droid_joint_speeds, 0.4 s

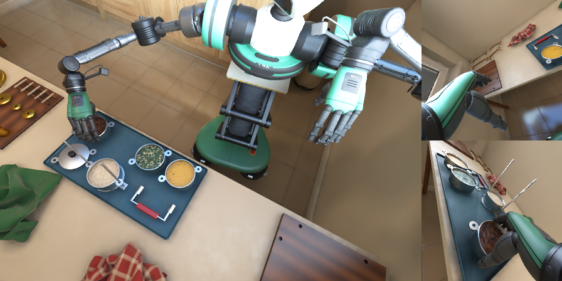R joints 13 68 12 77 105 -67 -56, 513 -523 36, 17 12 -98, 81 54 21, 94, tips 15 -8 124, 21 101 125, 4 101 126, -13 100 121, -28 97 106. L joints 122 58 -68 127 88 -102 68, 415 152 299, 0 0 -100, -100 0 0, 96, tips 15 12 123, 21 -106 124, 4 -106 125, -13 -107 122, -28 -104 102. Torso joints 186. Base. Camera 794 -42 710, -48 -8 -87, -30 95 7

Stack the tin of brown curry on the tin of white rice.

[0.00, 0.10, 0.10, 0.07, 0.02, -0.09, 0.13, 0.18, 0.000, 0.008, -0.001, 0.000, -0.017, -0.006, 0.001, -0.012, -0.004, 0.002, -0.020, 0.002, 0.003, -0.008, 0.002, 0.00, 0.01, 0.01, 0.01, 0.01, 0.00, 0.00, 0.00, 0.000, 0.000, 0.000, 0.000, 0.000, 0.000, 0.000, 0.000, 0.000, 0.000, 0.000, 0.000, 0.000, 0.000, 0.000, 0.000, 0.000, 0.000, 0.000]
